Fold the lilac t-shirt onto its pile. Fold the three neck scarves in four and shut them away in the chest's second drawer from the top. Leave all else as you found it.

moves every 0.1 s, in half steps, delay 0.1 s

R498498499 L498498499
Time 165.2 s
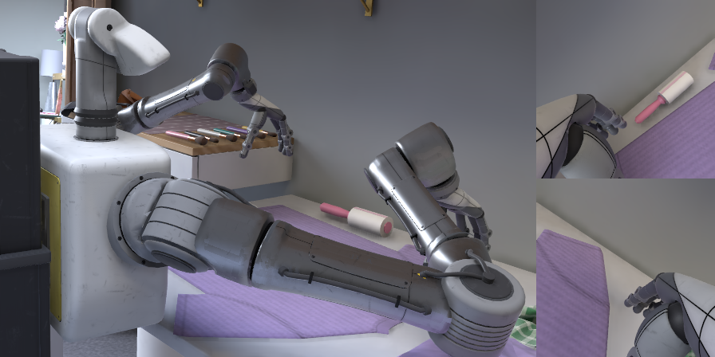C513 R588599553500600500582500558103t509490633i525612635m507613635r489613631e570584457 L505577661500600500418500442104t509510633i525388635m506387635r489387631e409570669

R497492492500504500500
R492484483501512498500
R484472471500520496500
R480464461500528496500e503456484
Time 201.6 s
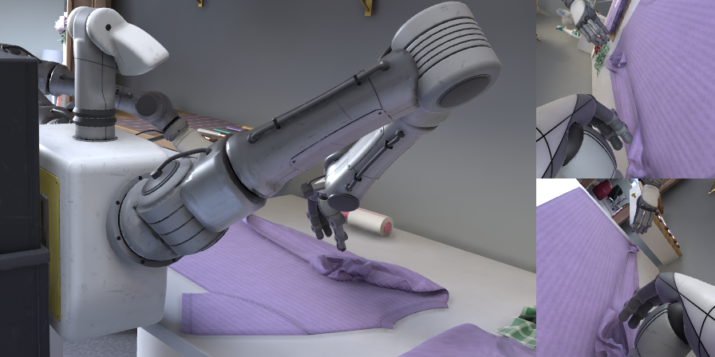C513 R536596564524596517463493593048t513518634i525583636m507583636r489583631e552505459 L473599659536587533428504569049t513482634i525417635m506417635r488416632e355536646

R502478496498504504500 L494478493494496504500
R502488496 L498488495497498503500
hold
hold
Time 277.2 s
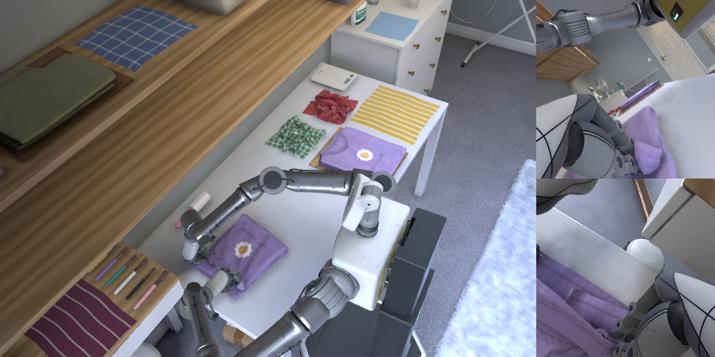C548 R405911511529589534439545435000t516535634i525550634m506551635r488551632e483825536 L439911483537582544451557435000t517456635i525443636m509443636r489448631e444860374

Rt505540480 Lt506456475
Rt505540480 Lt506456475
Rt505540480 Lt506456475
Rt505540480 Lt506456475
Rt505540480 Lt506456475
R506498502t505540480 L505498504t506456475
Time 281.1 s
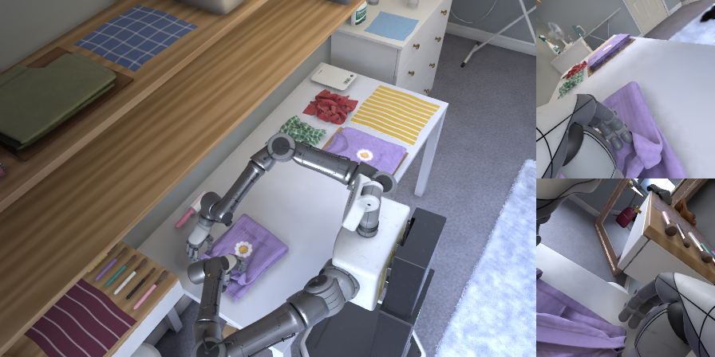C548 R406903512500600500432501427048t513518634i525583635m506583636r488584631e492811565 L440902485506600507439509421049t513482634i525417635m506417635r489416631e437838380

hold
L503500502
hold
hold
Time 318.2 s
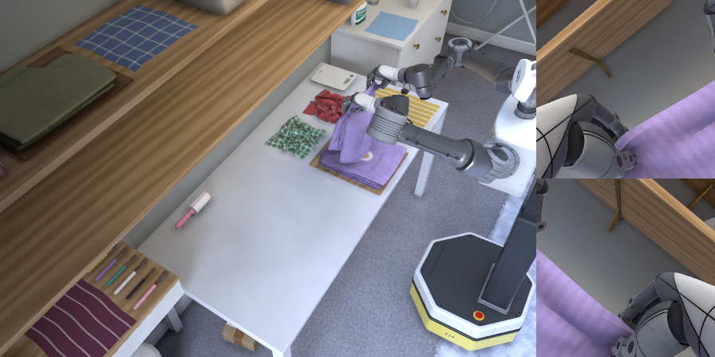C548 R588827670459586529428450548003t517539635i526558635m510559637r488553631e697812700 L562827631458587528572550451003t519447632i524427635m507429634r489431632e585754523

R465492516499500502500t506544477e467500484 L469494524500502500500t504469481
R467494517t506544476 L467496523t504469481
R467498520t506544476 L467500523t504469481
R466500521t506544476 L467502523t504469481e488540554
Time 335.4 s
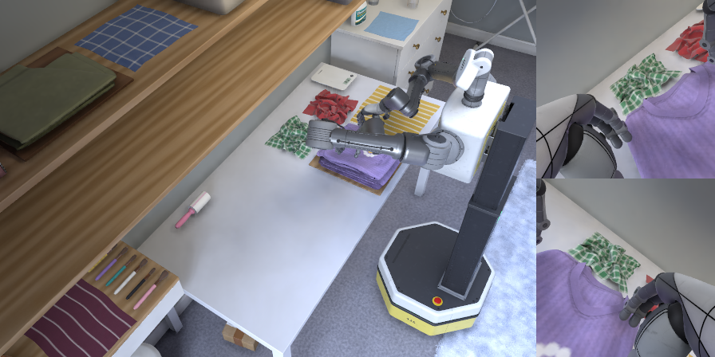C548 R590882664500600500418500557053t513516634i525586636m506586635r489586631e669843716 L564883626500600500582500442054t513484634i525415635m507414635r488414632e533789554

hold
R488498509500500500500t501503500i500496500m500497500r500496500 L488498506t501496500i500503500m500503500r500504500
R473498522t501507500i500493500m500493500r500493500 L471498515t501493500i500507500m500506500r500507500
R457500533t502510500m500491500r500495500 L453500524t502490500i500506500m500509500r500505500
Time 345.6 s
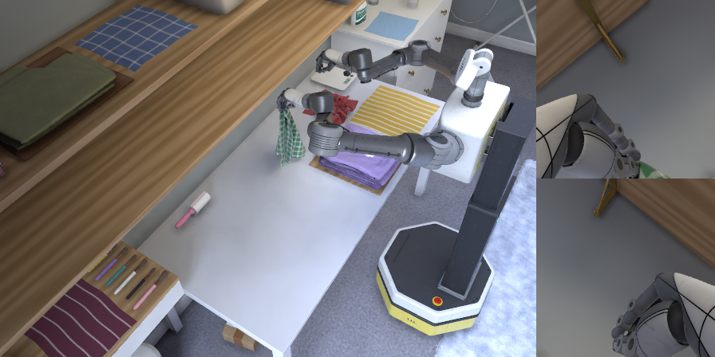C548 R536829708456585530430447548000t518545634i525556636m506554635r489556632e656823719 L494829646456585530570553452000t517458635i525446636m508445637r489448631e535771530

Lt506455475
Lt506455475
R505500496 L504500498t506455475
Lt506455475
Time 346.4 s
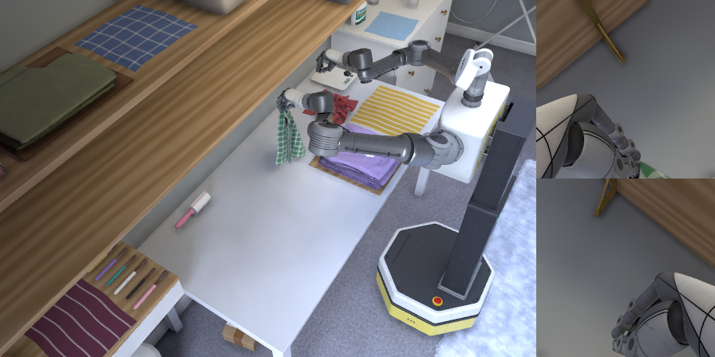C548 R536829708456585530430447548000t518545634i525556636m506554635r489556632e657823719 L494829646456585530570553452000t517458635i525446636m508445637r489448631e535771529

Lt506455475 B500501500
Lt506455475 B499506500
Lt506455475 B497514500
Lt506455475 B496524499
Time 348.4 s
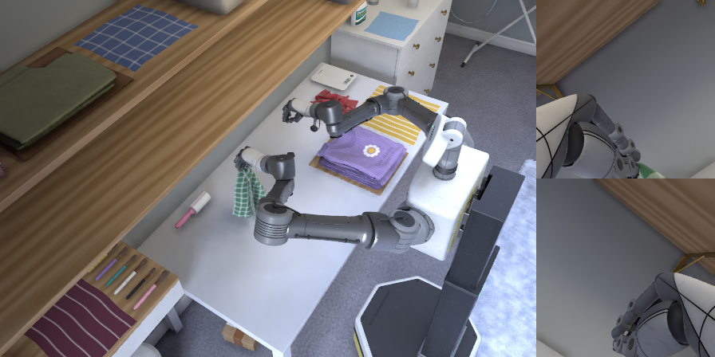C548 R495829623457585530430447548000t518545634i525556636m506554635r489556632e617822633 L452829561456584531569553452000t517458635i525446636m508445637r489448631e493771443

R504502501 Lt506455475 B496528500
Lt506455475 B497519500
Lt506455475 B499510500
Lt506455475
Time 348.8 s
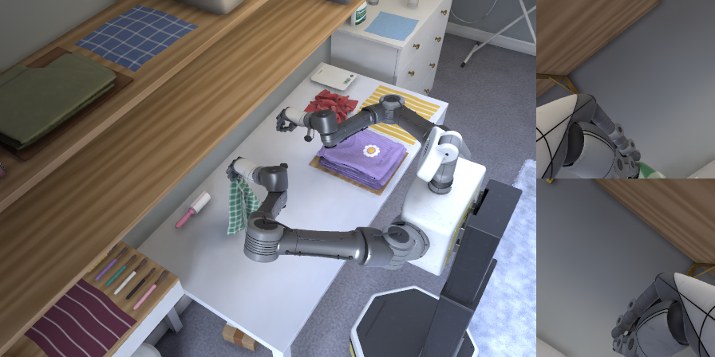C548 R489829611457585530430447548000t518545634i525556636m506554635r489556632e611822621 L447829549457585531569553452000t517458635i525446636m508445637r489448631e487771431

Lt506455475
Lt506455475
Lt506455475
Lt506455475
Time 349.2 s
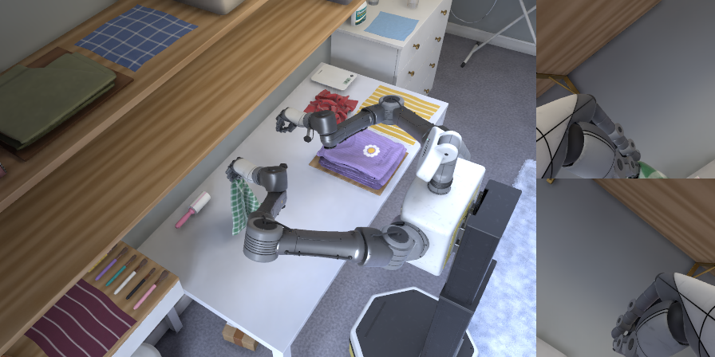C548 R489830611457585530430447549000t518545634i525556636m506554635r489556632e611822621 L447829550456585531569553452000t517458635i525446636m508445637r489448631e487771431

Lt506455475
Rt500502499 Lt506455475
Lt506455475
Lt506455475
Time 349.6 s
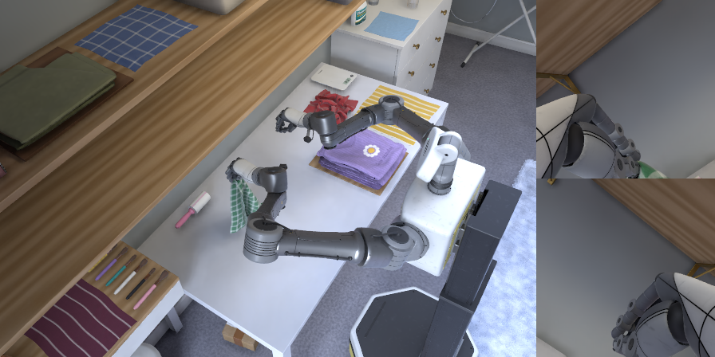C548 R489829611457585530430447549000t518545634i525556636m506554635r489556632e611822621 L446829549456585531569553452000t517458635i525446636m508445637r489448631e487771430

Lt506455475
R505500496 L505500496t506455475
Lt506455475
R504500498 Lt506455475
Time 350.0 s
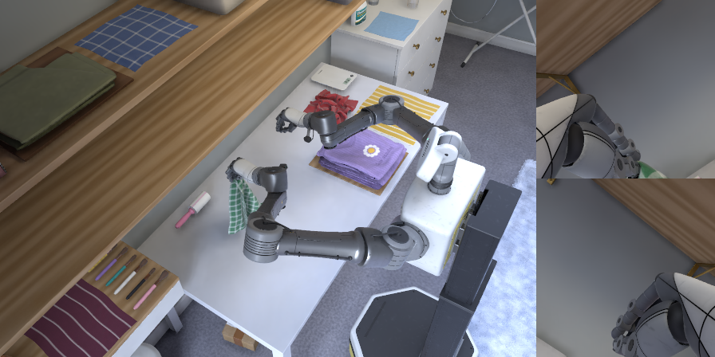C548 R490829611457585530430447549000t518545634i525555636m506554635r489556632e611822621 L447829549456585531569553452000t517458635i525446636m508445637r489448631e487771430

Lt506455475
Lt506455475
Lt506455475
Lt506455475
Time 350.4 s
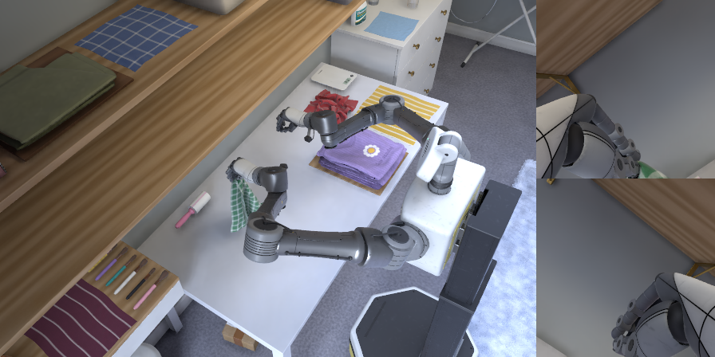C548 R490829611457585530430447549000t518545634i525555636m506554635r489556632e611822621 L447829549456585531569553452000t517458635i525446636m508445637r489448631e487771430

Lt506455475
Lt506455475
Lt506455475
Lt506455475
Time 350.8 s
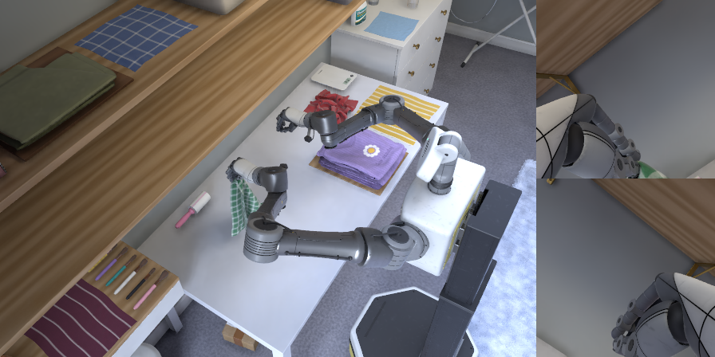C548 R490829611457585530430447549000t518545634i525555636m506554635r489556632e611822621 L447829549456585531569553452000t517458635i525446636m508445637r489448631e487771430

Lt506455475
Lt506455475
Lt506455475
Lt506455475
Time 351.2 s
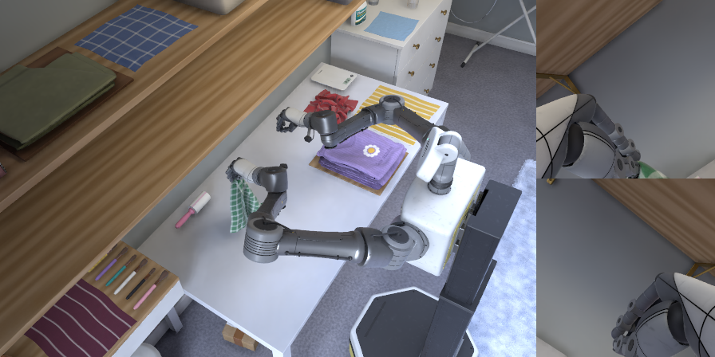C548 R490829611457585530430447549000t518545634i525555636m506554635r489556632e611822621 L447829549456585531569553452000t517458635i525446636m508445637r489448631e487771430

Lt506455475
Rt500503500i499497499 Lt506455475
Lt506455475
Lt506455475
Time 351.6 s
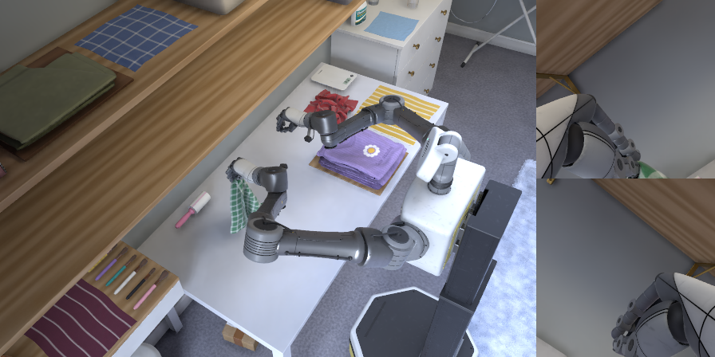C548 R490829611457585530430447549000t518545634i525555636m506554635r489556632e611822621 L447829549456585531569553452000t517458635i525446636m508445637r489448631e487771430

Rt500503499 Lt506455475
Ri500497499 Lt506455475
Lt506455475
Lt506455475
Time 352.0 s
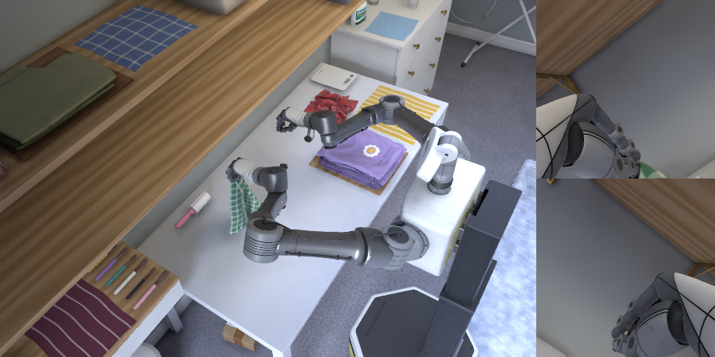C548 R490829611457585530430447549000t518545634i525556636m506554635r489556632e611822621 L447829549456585531569553452000t517458635i525446636m508445637r489448631e487771430

Lt506455475
Lt506455475
Rt500503499 Lt506455475
Rt500503499 Lt506455475
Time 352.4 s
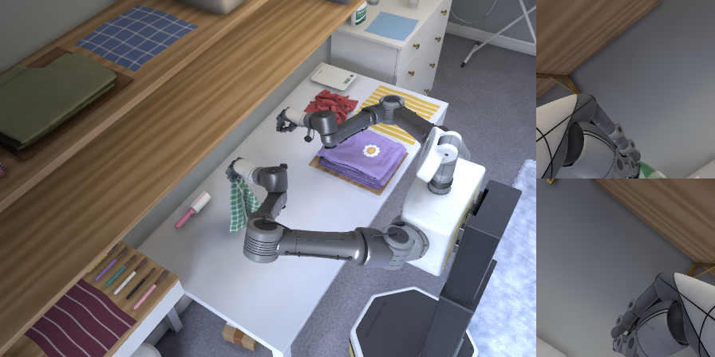C548 R490829611457585530430447549000t518545634i526556636m506554635r489556632e611822621 L447829549456585531569553452000t517458635i525446636m508445637r489448631e487771430

Rt500503499 Lt506455475
Rt500503499 Lt506455475
Rt500503499 Lt506455475
Ri499497499 Lt506455475
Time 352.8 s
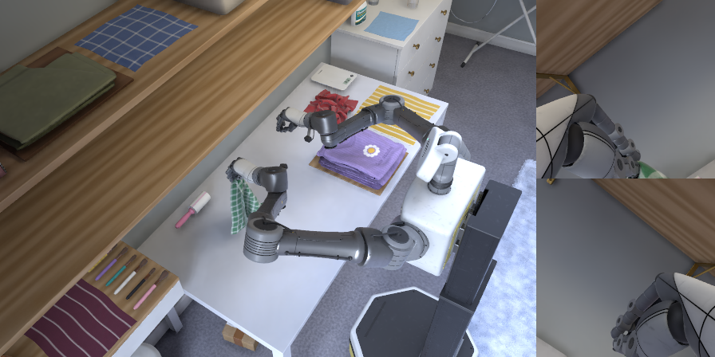C548 R490829611457585530430447549000t518545634i526556636m506554635r489556632e611822621 L447829549456585531569553452000t517458635i525446636m508445637r489448631e487771430

R512506491500498500500t498494501i500506501m501509502r500509501 L511498496t506455475
R524512488500494500500t495474502i502524503m501525503r500522502 L518496493502500501500t506455475
R541520483498490499500t494466501i501535501m500541500r500540500 L527492491t506455475
R550526481498488496500t495466499i500532499r500531499 L534490489t506455475
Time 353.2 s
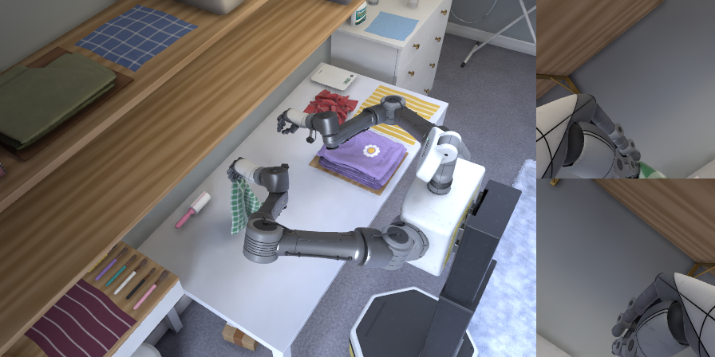C548 R492831610456585529429447547011t516537635i526564637m507565637r489566633e614824622 L448828549456584531569554452000t517458635i525446636m508445637r489448631e487771430

R554530479498486496500t497480498i498521497m500519498 L539488489500500503500t506456476
R554530479498486496500m500507499r500507498e529514505 L537490491t506456476e493510538
R554530479498486496500r500504499e530510503 L537490491t506456476e495508536
R556528477500486497500e530512503 L539490489502500501500t506456476e493510535
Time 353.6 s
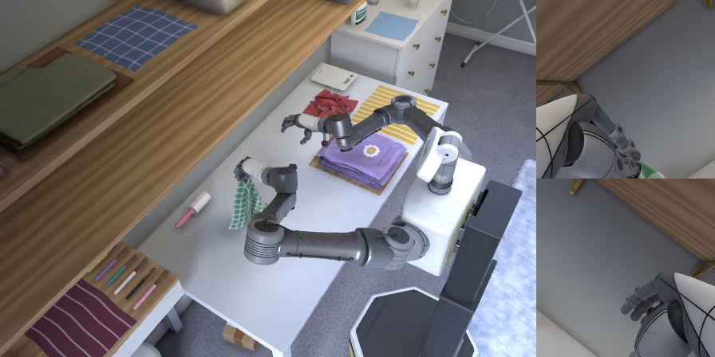C548 R503836606455586524424449540077t511504634i525598636m507598636r489597632e626826625 L455825546455583532568555452000t517458635i526446636m508445637r489448631e488769428

R556530477500484497500 L538488487t506456476
R554530476498484496500 L538488487499500502500t506456476
R553530478498486496500 L537490488499500502500t506456476
R553532478499486494500 L536490490500500503500t506456476
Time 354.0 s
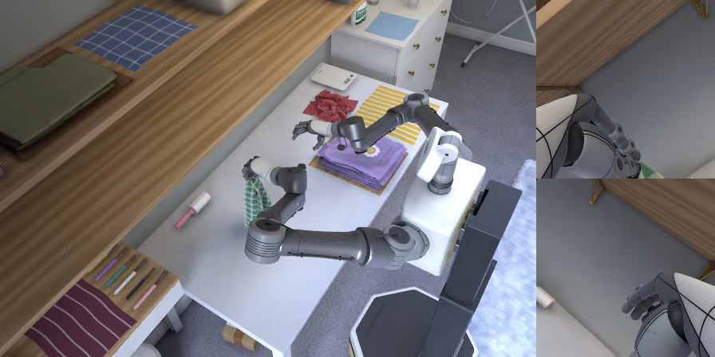C548 R515842601454587518419450532079t511503634i525599635m506599635r488600631e640827626 L463822544454582533568557453000t517458635i526446636m508445637r489448631e488767427

R550534475499484494500 L535486491t506456476
R543536470499482494500 L531480493500500503500t506456476
R538540464499480494500 L528474496502500504500t506456476e497500533
R533542460498478493500 L524470498t506456476
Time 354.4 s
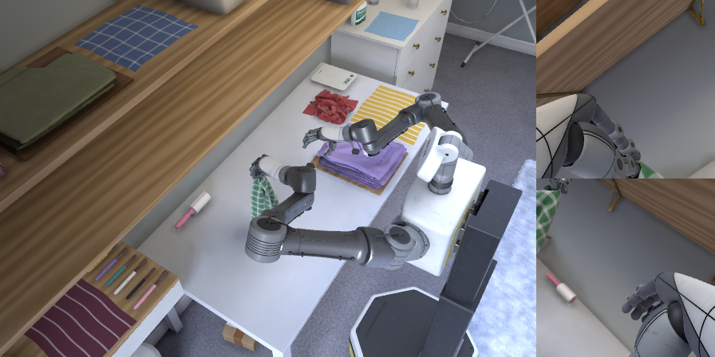C548 R526849596455588512414453522079t511503634i525599635m506599635r488600631e652828626 L470818542452581534566558453000t517458635i526446636m508445637r489448631e489765427

R532544462498478493500 L523470500503500502500t506456476
R533544460499478494500e491502498 L523468500502500504500t506456476
R532544459499478494500e492500501 L523470500502500504500t506456476
R531544460501478493500e484504501 L523468500t506456476
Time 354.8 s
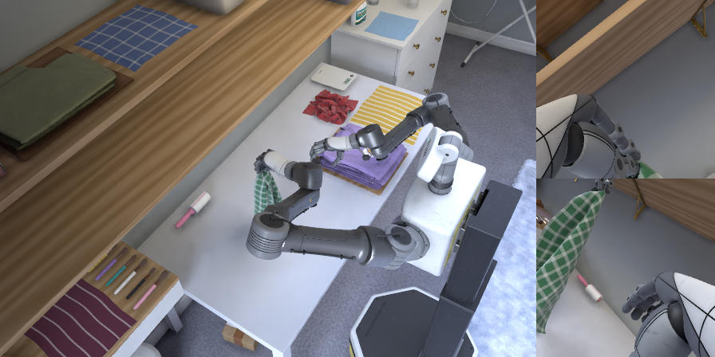C548 R533858587457590504410457507079t511503634i525599635m506599635r488600631e659828625 L474811542450579535565561454000t517458635i526446636m508445636r489448631e491761427

R532544459501476493500 L524468498502500504500t506456476
R533542460499476494500 L524468498502500504500t506456476
R529536466499482494500 L518474499503498502500t506456476
R520530475499488494500 L514482501t506456476
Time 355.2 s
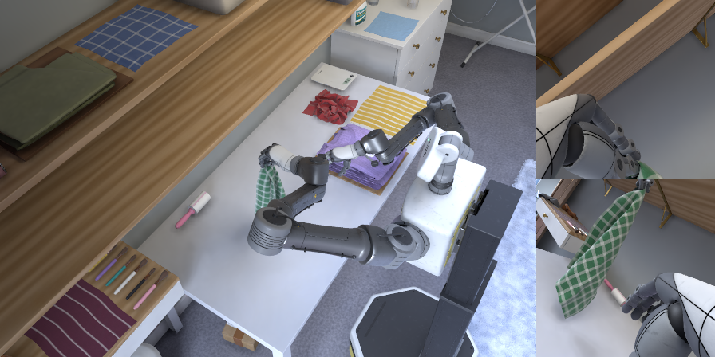C548 R539866579460592497409460492079t511503634i525599635m506599635r488600631e664829624 L478804543448577537563563455000t517458635i526446636m508445636r489448631e492757428

R512520484498492496500 L510492500502500501500t506456476
Lt506456476
Lt506456476
Lt506456476
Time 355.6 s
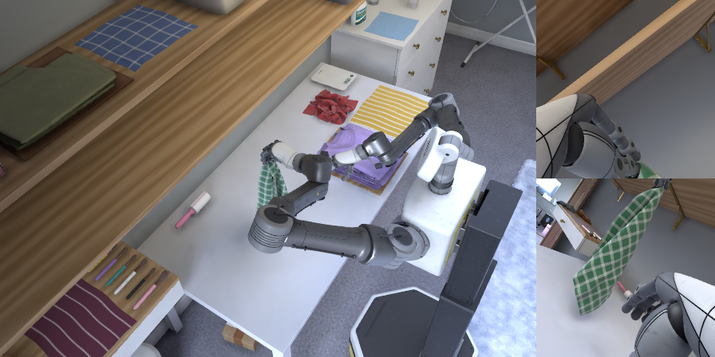C548 R542870576463593494408462486079t511503634i525599635m506599635r488600631e665829624 L480801543447576538562565456000t517458635i526446636m508445636r489448631e493756429

Lt506456476
Lt506456476
R504506495 Lt506456476
R504508495 Lt506456476
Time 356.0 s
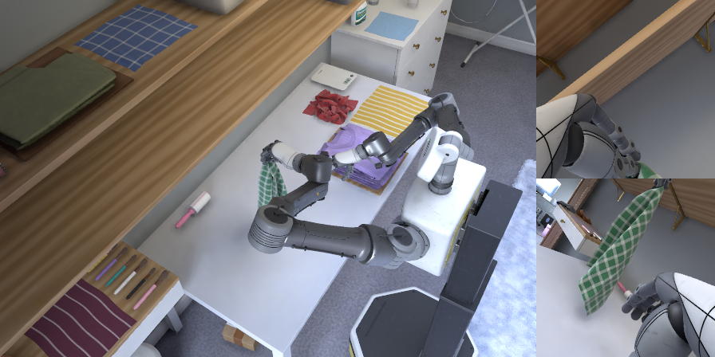C548 R542870576463593494408462486079t511503634i525599635m506599635r488600631e665828624 L480801543447576538562565456000t517458635i526446636m508445636r489448631e493756429

Lt506456476
Lt506456476
Lt506456476
Lt506456476
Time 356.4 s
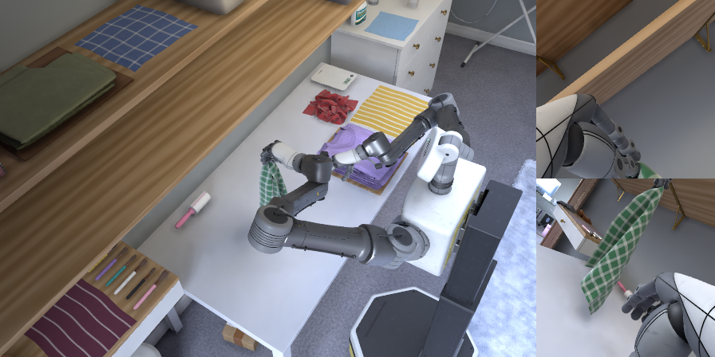C548 R542870576463593494408462486079t511503634i525599635m506599635r488600631e665829624 L480801543447576538562565456000t517458635i526446636m508445636r489448631e493756429

Lt506456476
Lt506456476
Lt506456476
Lt506456476
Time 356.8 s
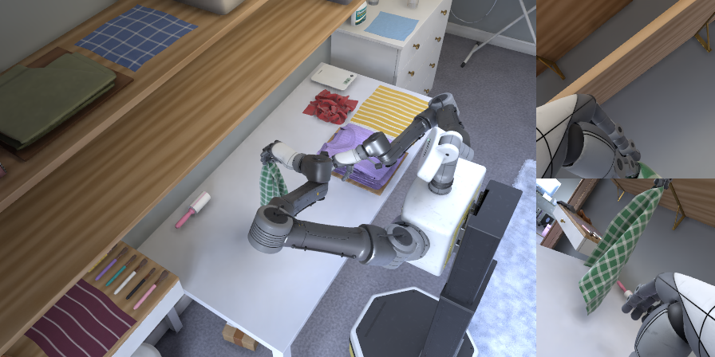C548 R542870576463593494408462486079t511503634i525599635m506599635r488600631e665829624 L480801543447576538562565456000t517458635i526446636m508445636r489448631e493756429

Lt506456476
Lt506456476
Lt506456476
Lt506456476
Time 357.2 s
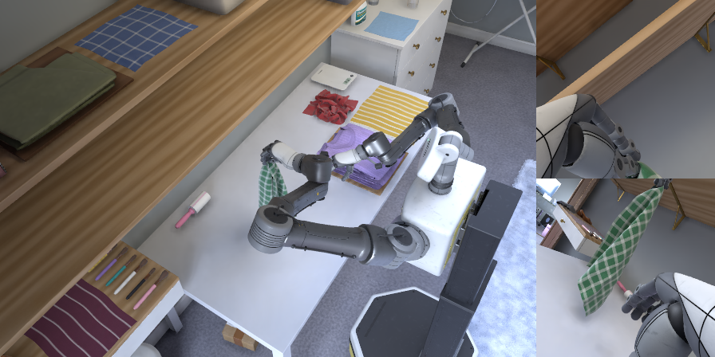C548 R542870576463593494408462486079t511503634i525599635m506599635r488600631e665829624 L480801543447576538562565456000t517458635i526446636m508445636r489448631e493756429

Lt506456476
Lt506456476
Lt506456476
Lt506456476
